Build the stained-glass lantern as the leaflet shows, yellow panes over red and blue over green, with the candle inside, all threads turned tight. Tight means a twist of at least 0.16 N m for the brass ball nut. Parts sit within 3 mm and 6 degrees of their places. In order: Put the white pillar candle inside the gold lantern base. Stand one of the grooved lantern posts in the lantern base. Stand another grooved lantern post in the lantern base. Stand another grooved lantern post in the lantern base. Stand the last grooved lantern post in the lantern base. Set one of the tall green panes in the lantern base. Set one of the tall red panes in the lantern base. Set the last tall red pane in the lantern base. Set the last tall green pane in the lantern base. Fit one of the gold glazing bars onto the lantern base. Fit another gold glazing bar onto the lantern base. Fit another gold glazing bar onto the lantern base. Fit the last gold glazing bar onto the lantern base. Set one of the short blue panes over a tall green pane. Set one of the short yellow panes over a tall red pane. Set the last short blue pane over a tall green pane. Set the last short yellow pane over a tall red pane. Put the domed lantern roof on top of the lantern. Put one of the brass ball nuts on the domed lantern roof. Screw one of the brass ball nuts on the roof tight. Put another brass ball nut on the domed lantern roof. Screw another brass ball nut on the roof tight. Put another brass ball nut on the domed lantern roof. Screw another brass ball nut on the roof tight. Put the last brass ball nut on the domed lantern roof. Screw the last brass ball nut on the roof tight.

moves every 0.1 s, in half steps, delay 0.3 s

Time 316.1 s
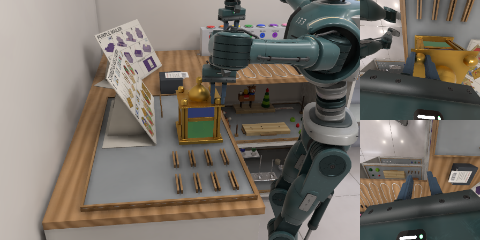C528 R555596636500600500406500465034e621551668 L532624524501600499404501527023e530556451

L502502504500608500500
L502502504500608500500e499502502
L502502504500608500500
L502502504501604498500
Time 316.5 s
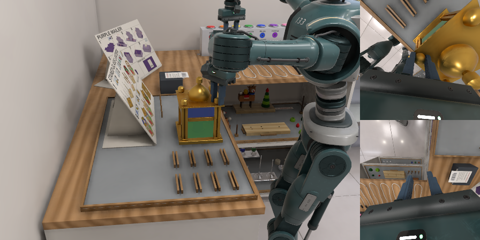C528 R555597636500600500406500465034e621552668 L532624524501600500442501582023e530557450

L500500500500474500500
L497500500
hold
hold
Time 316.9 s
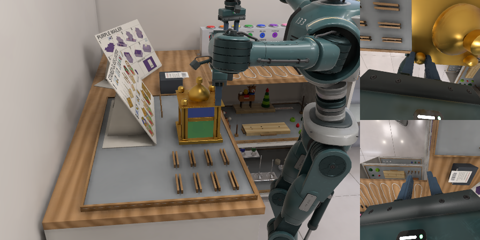C528 R555596637500600500406500465034e621552668 L532624524501600500495500600025e530558450

hold
L502500501500522500500
L500500503500542500500e500492500
L499500502500536500500
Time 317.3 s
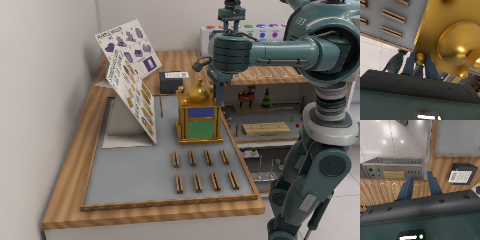C528 R555597637500600500406500465034e621552668 L532624524501600499476501597023e530558450

hold
hold
hold
L499500502500502500510
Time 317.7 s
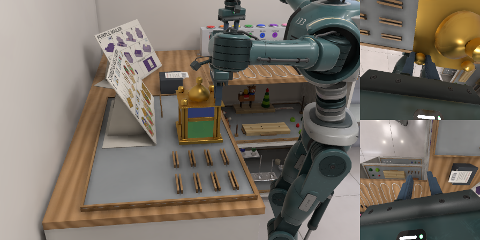C528 R555597637500600500406500465034e621552668 L532624524501600499496501600024e530557451

hold
hold
hold
L501492498
L501478498
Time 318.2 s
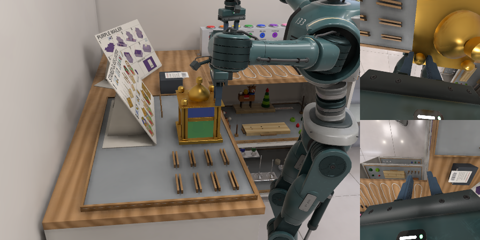C528 R555597637500600500406500465034e621552668 L532624524501600499496501600034e530557451

L500456497
L498432496
L494422482
L485432458
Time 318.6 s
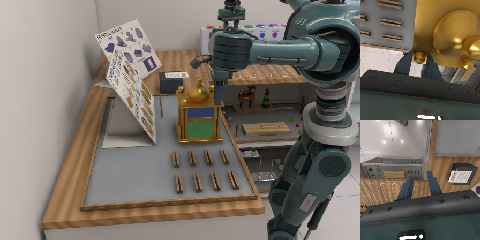C528 R555597637500600500406500465034e621552668 L532622524501600499496501600034e530556450

L475446432500498500500
L466456410
L462460399
L461462394e562508424
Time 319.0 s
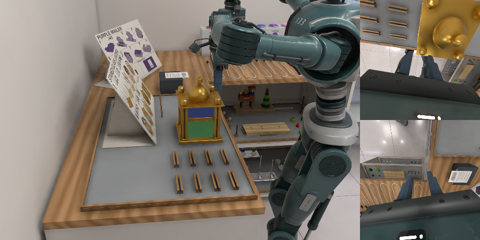C528 R555597637500600500406500465034e621552668 L529607518501600500496500600034e536551441

L462464396e559510434
L465464399e555512446
L468474411e545512459
L475490432
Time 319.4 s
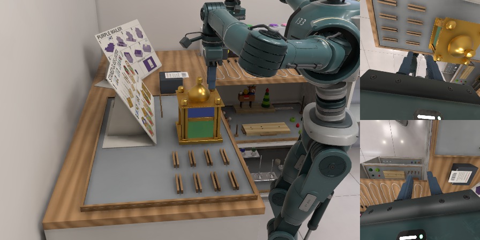C528 R555597637500600500406500465034e621552668 L523599500501600500496500600034e545552429

L483508456
L492522478500498500500
L496522492
hold
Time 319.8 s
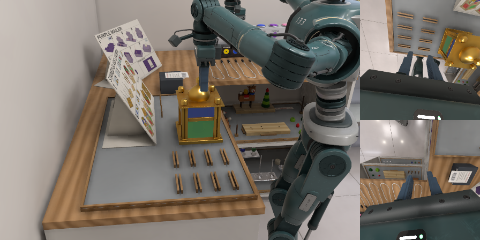C528 R555596637500600500406500465034e621551668 L516594480501600500496500600034e556556419

L502504501
hold
hold
hold
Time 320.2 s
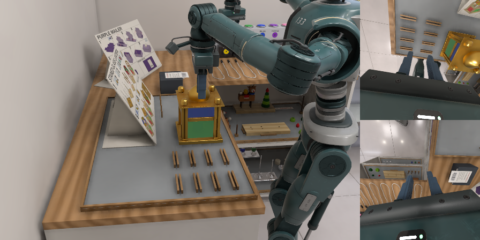C528 R555597637500600500406500465034e621551668 L515597478501600501495499600034e557557418

hold
hold
hold
hold
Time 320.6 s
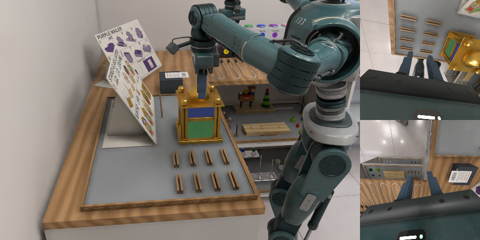C528 R555597637500600500406500465034e621551668 L515597478501600501495499600034e557557418

hold
hold
hold
hold
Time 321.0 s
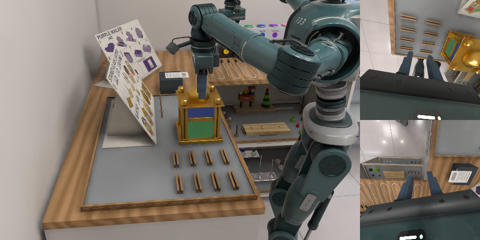C528 R555597637500600500406500465034e621551668 L515597478501600501495499600034e557557418

done
